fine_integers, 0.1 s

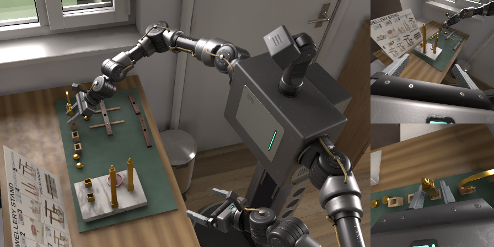R 592 -580 75, 70 -15 -70, -20 -98 0, 37. L 416 141 357, 33 -83 -46, -94 -30 -13, 110. Base. Camera 885 645 1503, -38 -53 -76, -87 49 9
59241,-57973,7513,28072,-2850,11853,3736,41555,14051,35687,18137,-14352,12183,11000,0,0,0

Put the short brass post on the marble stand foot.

59238,-57966,7515,28064,-2857,11862,28,41561,14061,35684,18137,-14351,12184,11000,0,-1,2
